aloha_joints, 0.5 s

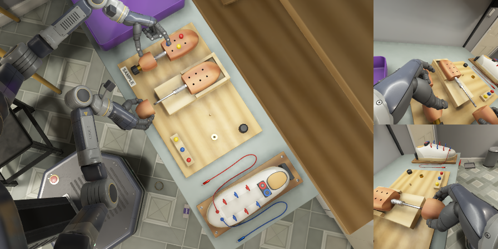R joints -50 39 -20 59 -39 -113 162, 459 89 75, 69 2 -72, -3 -100 -6, 49, tips 15 13 124, 23 76 125, 6 77 125, -10 43 56, -22 41 51. L joints 48 52 -51 53 98 -71 -12, 599 239 132, -15 -80 -58, -98 18 0, 59, tips 15 3 124, 15 -97 125, 6 -44 74, -10 -40 66, -21 -39 60. Torso joints 574. Base. Camera 421 -196 1329, 10 13 -99, 83 -56 1
[0.846, 0.903, -0.887, 0.923, 1.711, -1.240, -0.202, 0.62, 0.015, 0.003, 0.124, 0.015, -0.097, 0.125, 0.006, -0.044, 0.074, -0.010, -0.040, 0.066, -0.021, -0.039, 0.060, -0.878, 0.689, -0.355, 1.025, -0.674, -1.981, 2.819, 0.51, 0.015, 0.013, 0.124, 0.023, 0.076, 0.125, 0.006, 0.077, 0.125, -0.010, 0.043, 0.056, -0.022, 0.041, 0.051, 0.574, 0.000, 0.000, 0.000]

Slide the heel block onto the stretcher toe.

[0.846, 0.904, -0.888, 0.924, 1.710, -1.240, -0.201, 0.61, 0.015, 0.003, 0.124, 0.016, -0.097, 0.125, 0.006, -0.044, 0.074, -0.010, -0.040, 0.066, -0.021, -0.039, 0.060, -0.921, 0.703, -0.249, 0.980, -0.757, -1.933, 2.774, 0.35, 0.017, 0.043, 0.117, 0.021, 0.061, 0.122, 0.006, 0.063, 0.121, -0.010, 0.043, 0.056, -0.021, 0.041, 0.051, 0.574, 0.000, 0.000, 0.000]
